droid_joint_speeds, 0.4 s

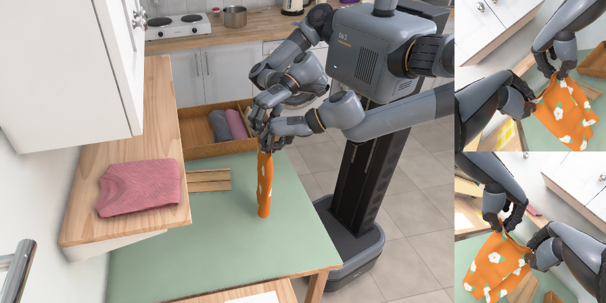R joints 47 22 -57 121 -2 -102 71, 522 48 1139, 34 2 -94, 94 1 34, 0, tips 18 42 121, 25 58 124, 6 58 123, -14 43 56. L joints 114 90 -134 128 3 -10 100, 548 136 1138, 27 -22 -94, -77 54 -34, 0, tips 17 -41 122, 24 -57 124, 6 -56 123, -14 -43 56. Torso joints 748. Base. Camera 956 689 1699, -34 -69 -64, -88 47 -5

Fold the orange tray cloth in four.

[0.01, 0.00, 0.02, -0.01, 0.01, 0.00, -0.01, 1.00, 0.000, 0.000, 0.000, 0.000, 0.000, 0.000, 0.000, 0.000, 0.000, 0.000, 0.000, 0.000, 0.04, -0.01, -0.02, -0.01, 0.03, 0.01, -0.01, 1.00, 0.000, 0.000, 0.000, 0.000, 0.000, 0.000, 0.000, 0.000, 0.000, 0.000, 0.000, 0.000, 0.000, 0.000, 0.000, 0.000]
